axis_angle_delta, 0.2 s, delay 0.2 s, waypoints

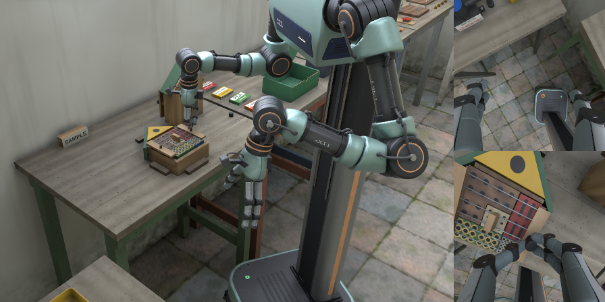R 342 -267 961, -2 -3 -100, -48 -88 3, 7, tips 0 -13 144, 12 11 146, -12 11 146. L 386 313 1079, 25 0 -97, 0 -100 0, 126, tips 0 75 145, 12 -74 147, -12 -74 147. Base. Camera 716 1097 1801, -29 -77 -56, -94 34 3

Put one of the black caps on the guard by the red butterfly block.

right position: 0.0 -0.1 -0.5; rotation: -0.14 -0.88 0.46 0.2; gripper: 0.0; thumb: 0.0 1.6 -0.8; index: 0.0 -1.4 -0.7; middle: 0.0 -1.5 -0.7
left position: 0.0 -0.1 0.0
base: 0.0 0.0 0.0
